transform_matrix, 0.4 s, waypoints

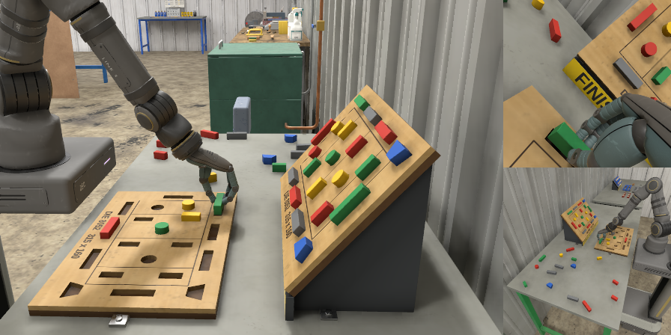R 459 -47 43, 3 0 -100, 100 0 3, 10, tips 13 28 104, 18 51 105, 4 51 105. Base. Camera 564 -933 433, -4 94 -34, 100 4 -1
matrix: -0.003 0.999 0.032 0.459 1.000 0.003 0.002 -0.047 0.002 0.032 -0.999 0.043; gripper: 0.010; thumb: 0.013 0.028 0.104; index: 0.018 0.051 0.105; middle: 0.004 0.051 0.105
base: 0.000 0.000 0.000

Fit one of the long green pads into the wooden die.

matrix: -0.003 0.999 0.032 0.458 1.000 0.003 0.003 -0.046 0.002 0.032 -0.999 0.028; gripper: 0.000; thumb: 0.015 0.042 0.099; index: 0.017 0.041 0.102; middle: 0.004 0.046 0.103
